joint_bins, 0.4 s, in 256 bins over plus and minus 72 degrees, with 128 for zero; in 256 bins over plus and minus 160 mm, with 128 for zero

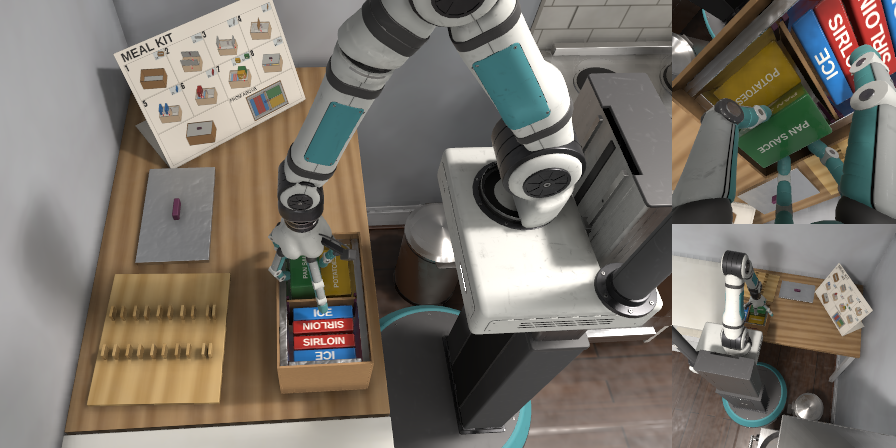R joints 1 26 135 0 19 -2, 420 -8 156, 0 0 -100, 100 1 0, 62, tips 0 -38 147, 102 -33 137, 23 32 146, -23 32 146, -100 -33 138. Torso joints 892. Base. Camera 421 544 1112, -6 -56 -83, -100 6 3

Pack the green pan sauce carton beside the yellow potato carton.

128 130 128 128 127 128 76 128 128 128 128 128 128 128 128 128 128 128 128 128 128 128 128 128 128 128
